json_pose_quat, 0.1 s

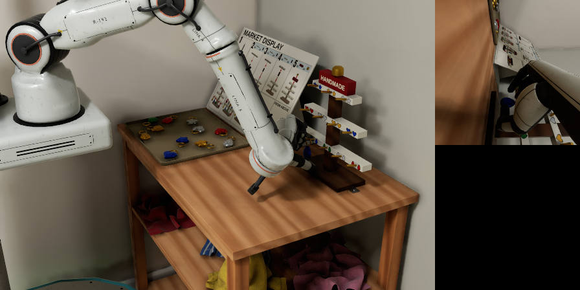R 700 -181 45, 83 12 -54, 7 95 31, 22, tips 24 36 155, 24 97 157, 8 62 105, -14 59 91, -31 57 81. Camera -146 -1335 726, 41 81 -42, 89 -45 -1
{"arm": {"position": [0.700, -0.181, 0.045], "rotation": [0.463, 0.103, 0.872, 0.122], "gripper": 0.022, "thumb": [0.024, 0.036, 0.155], "index": [0.024, 0.097, 0.157], "middle": [0.008, 0.062, 0.105], "ring": [-0.014, 0.059, 0.091], "little": [-0.031, 0.057, 0.081]}}

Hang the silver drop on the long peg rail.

{"arm": {"position": [0.699, -0.181, 0.046], "gripper": 0.023, "ring": [-0.014, 0.058, 0.093], "little": [-0.031, 0.057, 0.083]}}
